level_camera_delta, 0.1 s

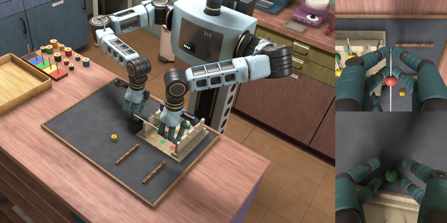R -61 899 980, -7 100 3, 36 0 93, 32, tips 19 -24 131, 19 24 131, -19 24 131, -19 -24 131. L 80 806 768, 4 100 -3, -61 0 -79, 0, tips 19 8 131, 19 -8 131, -19 -8 131, -19 8 131. Base. Camera 949, 5 67 74, 100 -8 0

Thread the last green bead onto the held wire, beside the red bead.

R499515500500500500499t500500500i500500500m500500500r500500500 L500500500t500495498i500507497m500505498r500496498
